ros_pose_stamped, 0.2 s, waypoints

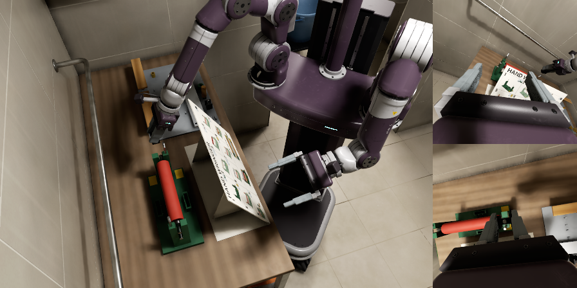R 409 -430 260, 34 -34 -88, -71 -71 1, 30. L 446 16 344, 63 -71 -32, -63 -70 34, 94. Base. Camera 942 119 1170, -52 -31 -80, -47 88 -3
right_pose: {position: {x: 0.4088, y: -0.4295, z: 0.2598}, orientation: {x: 0.895, y: -0.370, z: 0.228, w: 0.098}}
right_gripper: {position: 0.0301}
left_pose: {position: {x: 0.4465, y: 0.0157, z: 0.3438}, orientation: {x: 0.790, y: -0.195, z: 0.478, w: 0.332}}
left_gripper: {position: 0.0940}
base: {forward: 0.0000, left: 0.0000, turn_left: 0.000}

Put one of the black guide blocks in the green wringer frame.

right_pose: {position: {x: 0.4140, y: -0.4235, z: 0.2323}, orientation: {x: 0.895, y: -0.370, z: 0.230, w: 0.095}}
right_gripper: {position: 0.0235}
left_pose: {position: {x: 0.4463, y: 0.0154, z: 0.3439}, orientation: {x: 0.789, y: -0.195, z: 0.478, w: 0.332}}
